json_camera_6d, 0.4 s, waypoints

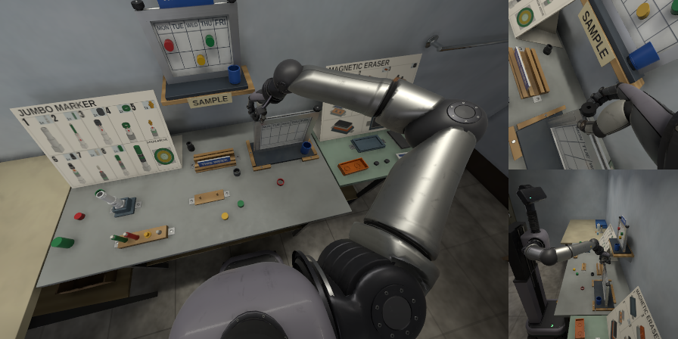R 11 -179 577, 1 52 85, -62 -67 42, 30, tips 12 18 104, 20 61 105, 5 61 105, -8 34 55. Base. Head -12 59. Camera 1411, 0 -52 -86
{"arm": {"position": [0.011, -0.179, 0.577], "rotation": [-0.786, 0.532, -0.316, -0.619, -0.665, 0.418], "gripper": 0.030, "thumb": [0.012, 0.018, 0.104], "index": [0.020, 0.061, 0.105], "middle": [0.005, 0.061, 0.105], "ring": [-0.008, 0.034, 0.055]}, "base": [0.000, 0.000, 0.000], "head": [-0.206, 1.028]}

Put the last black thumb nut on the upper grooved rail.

{"arm": {"position": [0.011, -0.181, 0.576], "rotation": [0.019, 0.856, -0.517, -1.000, 0.018, -0.007], "gripper": 0.030, "thumb": [0.012, 0.017, 0.104], "index": [0.020, 0.060, 0.105], "middle": [0.005, 0.061, 0.105], "ring": [-0.008, 0.034, 0.056]}, "base": [0.000, 0.000, 0.000], "head": [-0.205, 1.028]}
